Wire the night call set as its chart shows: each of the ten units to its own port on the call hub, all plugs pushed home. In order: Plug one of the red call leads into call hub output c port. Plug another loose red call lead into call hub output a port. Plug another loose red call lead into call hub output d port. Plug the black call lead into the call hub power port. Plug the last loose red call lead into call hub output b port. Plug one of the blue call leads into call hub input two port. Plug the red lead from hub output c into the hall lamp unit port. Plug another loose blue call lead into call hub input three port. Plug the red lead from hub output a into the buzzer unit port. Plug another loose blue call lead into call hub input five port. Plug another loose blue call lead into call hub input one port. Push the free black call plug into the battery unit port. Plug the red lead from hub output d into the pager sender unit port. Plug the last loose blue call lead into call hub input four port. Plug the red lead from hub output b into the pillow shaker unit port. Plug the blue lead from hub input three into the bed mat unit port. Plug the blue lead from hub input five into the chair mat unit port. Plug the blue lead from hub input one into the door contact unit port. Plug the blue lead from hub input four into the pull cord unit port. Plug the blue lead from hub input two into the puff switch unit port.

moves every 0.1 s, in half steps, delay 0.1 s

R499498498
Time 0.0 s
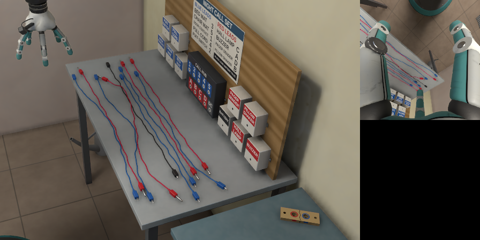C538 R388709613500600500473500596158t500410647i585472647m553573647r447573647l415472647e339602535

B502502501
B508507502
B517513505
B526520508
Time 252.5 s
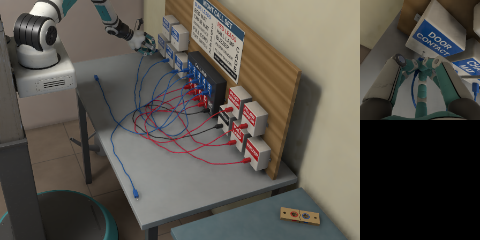C538 R478790771574562528516525404006t500491641i506498639m507508641r498513643l489491644e411673691

R507498501
R509496501
R506496499
hold
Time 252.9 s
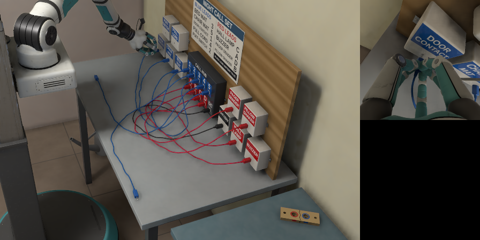C538 R479790772574562528516525404006t500491641i506498639m507508641r498513643l489491644e411673691

hold
R503496501
R505496502
R507498501
R512498502
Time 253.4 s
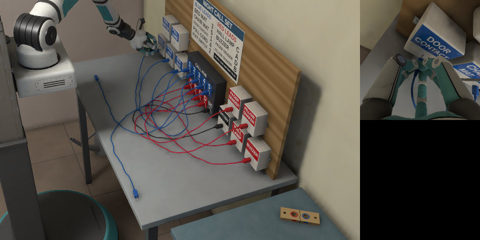C538 R479790772574562528516525404006t500491641i506498639m506508641r498513643l489491644e412674691

R512498503
R512496503
R515496504
R518498507m483477476
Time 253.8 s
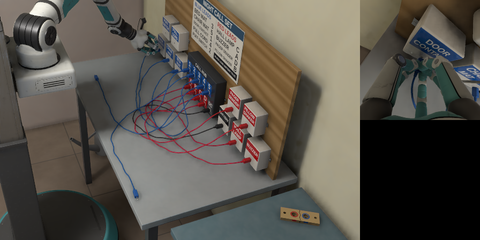C538 R480790772573562528516525404006t500491641i505498639m506508641r498513643l489491644e412674691

R521498508
R518496507t500518486
R520498507
R518498507
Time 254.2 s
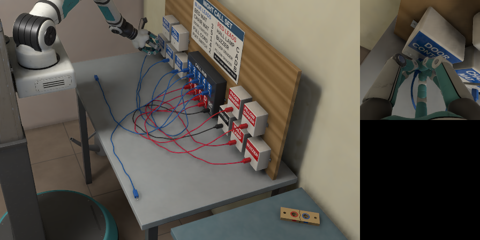C538 R482790773573562528516524404006t500491641i505499639m506508641r498514643l489491644e413675691

R512498503
R507498501
R507498501l531518471
hold
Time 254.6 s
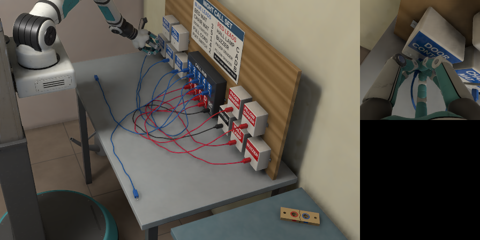C538 R482790773573562528516525404006t500491641i505498639m506508641r498513643l489491644e413675691

hold
R507496501t500510494i487504491m491487490r508483488l517510488
R507494501t500499500i499500500m500499500r500499500l501500500
R509492501i501500500m500501500r500501500l499500500
R509492501501502497500
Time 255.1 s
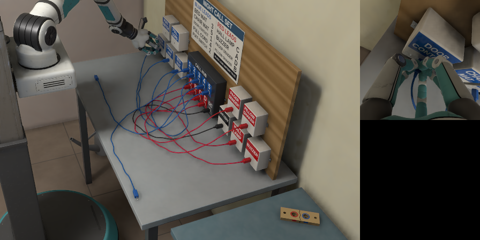C538 R482789773574562528516525404011t500488643i507497641m507510642r496516645l487490645e413675691

R501494497505502487500t500501499m500500499r500499499l500500499
R496494495509500476500t500500499i500500499r500499499
R493492494511500476500t500496500i504499500m502503500r498502499l497500499
R495488493509500481500t500489502i513496503m506509502r492506500l489500500
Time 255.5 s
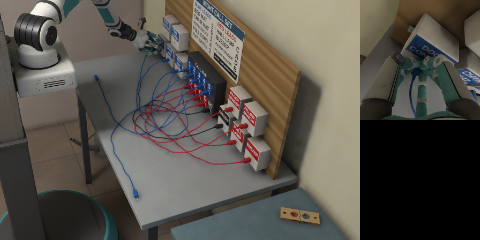C538 R483788773581550530518528406014t500487642i509497640m508511642r495517645l485489645e411678692

R493484494506500489500t500484503i518494505m510513503r489510501l483499501
R491480493501500497500t500485503i518494505m509512503r488509502l481499501
R483476490495500513500t500490502i513496504m506509503l490500502
R475472487488500527500t500495501m503505502r495503501l497501501
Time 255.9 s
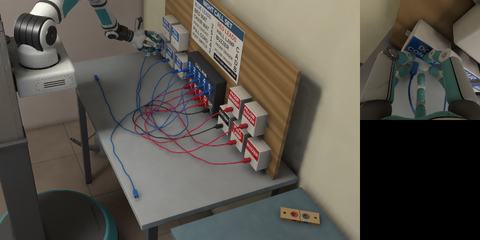C538 R480785772581549531519528406044t500470646i527491645m517524645r483526646l467488645e410674692

R466462482484500533500t500497501i504499501m502503501l501501501
R457458477486498532500
R451460473492490521500i501499500
R452466469495482509500
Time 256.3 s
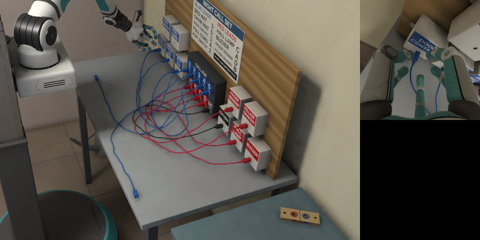C538 R472777768568567528517523404050t500467646i531490646m519526646r482527646l468489646e408657687

R453472462497472503500
R455478456498466501500
R454486450500462500500
R454490450500462500500
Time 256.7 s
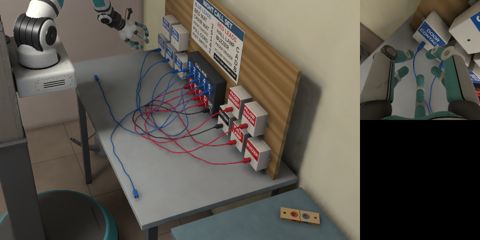C538 R461773760559568542539522411050t500467647i531490646m519527646r481527646l468489646e407644680

R454492448498462501500
R454494448498462501500
R455496447498462501500
R456498449500460500500
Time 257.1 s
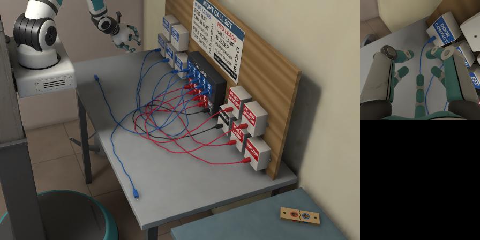C538 R451772750545569556562521425050t500467647i531490646m519527646r481527646l468489646e408636674

R456498449500460500500
R455500447499460503500
R455500447499460503500
R455500447498460501500
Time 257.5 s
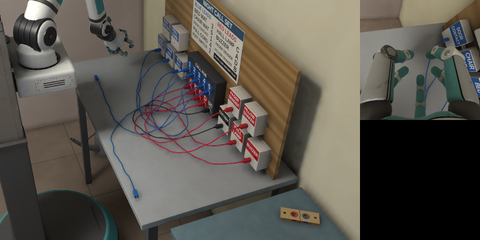C538 R441772739526570567581521446050t500467647i531490646m519527646r481527646l468489646e411632669

R456500449500462500500
R456500449500462500500
R456500449498460501500
R458502448498460501500
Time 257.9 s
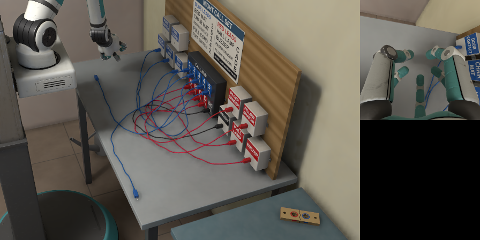C538 R431773729507570571593521471050t500467647i531490646m519527646r481527646l468489646e415629664

R458504448501460502500
R457508451501460502500
R456512454498462501500
R457518460498462501500
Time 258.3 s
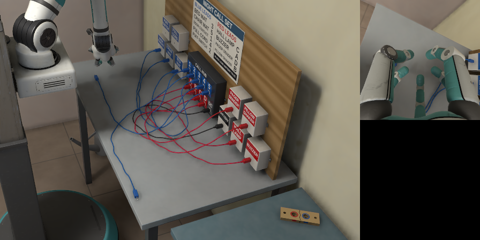C538 R421775718486571569598521498050t500467647i531490646m519527646r481527646l468489646e420630661

R465526474500466500500
R477532486500474500500
R489520494500486500500
R496506495
